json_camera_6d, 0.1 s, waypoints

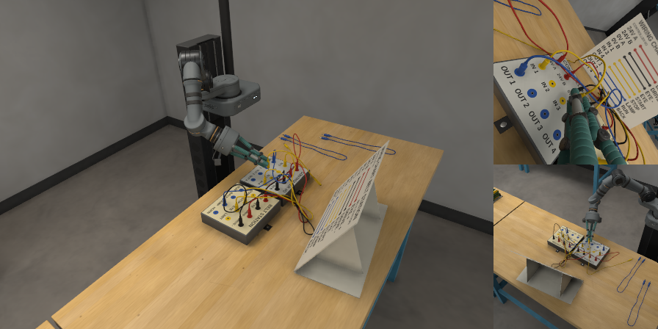R 69 -8 1288, 87 48 11, 44 -65 -61, 13. Base. Camera 832, -5 -83 -56
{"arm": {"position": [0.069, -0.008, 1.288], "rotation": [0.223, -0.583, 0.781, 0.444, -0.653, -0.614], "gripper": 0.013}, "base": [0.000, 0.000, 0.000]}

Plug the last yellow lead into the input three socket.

{"arm": {"position": [0.075, 0.003, 1.294], "rotation": [0.217, -0.557, 0.802, 0.426, -0.685, -0.591], "gripper": 0.000}, "base": [0.000, 0.000, 0.000]}
